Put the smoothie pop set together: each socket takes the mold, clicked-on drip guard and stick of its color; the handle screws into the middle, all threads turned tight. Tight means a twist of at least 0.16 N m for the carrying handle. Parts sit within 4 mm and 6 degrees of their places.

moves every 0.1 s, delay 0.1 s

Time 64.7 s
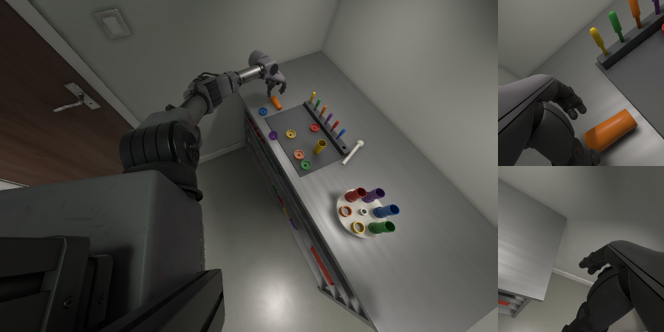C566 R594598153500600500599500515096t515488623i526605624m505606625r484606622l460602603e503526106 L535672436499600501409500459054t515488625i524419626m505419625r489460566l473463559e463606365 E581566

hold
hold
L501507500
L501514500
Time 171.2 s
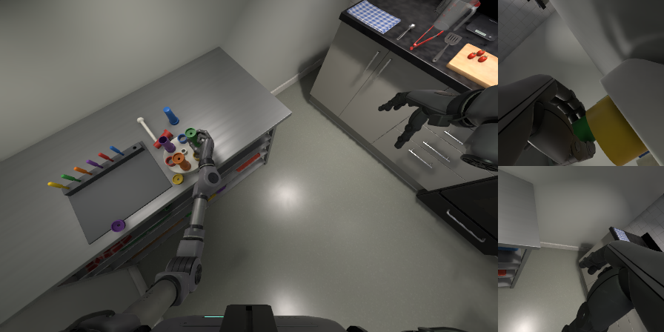C569 R597598318500600500499500600096t515488623i526605624m505606625r484606622l460602603e632526221 L439666346421498561439500421030t514477624i522432625m505431625r488457555l472460551e452653219 E500569

hold
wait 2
Lt504480495m500510496
L500501500499500500500t503481495i499509498
L500500500t501491498i500504499m500505498
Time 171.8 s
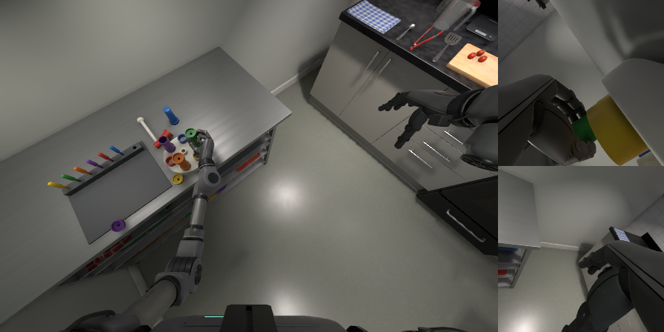C569 R597598318500600500499500600096t515488623i526605624m505606625r484606622l460602603e632526221 L439665346421499561439499421030t515477624i522432625m505431625r488457555l472460551e452653218 E500569

Lt499500500i500499500m500500501
Lm500499500
Lt499500500i500499500m500499500
Lt500501500i500499500m500499500
Li500499500m500498500
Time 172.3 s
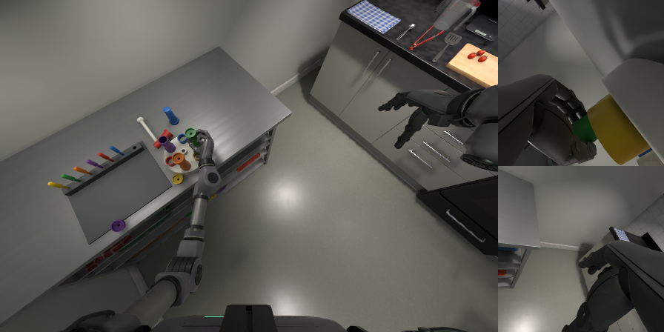C569 R597598318500600500499500600096t515488623i526605624m505606625r484606622l460602603e632526221 L439665346421499561439499421034t514479625i523430625m505429626r488457555l472460551e452652218 E500569

Lt500505500i500495500m500494500r500500501l500500501
Lt501507500i501492500m500492500r500501505l500501504
Lt501505500m500494500
Lr500501505l500501505
Lt500499500i500501500m500501500r500501505l500501504
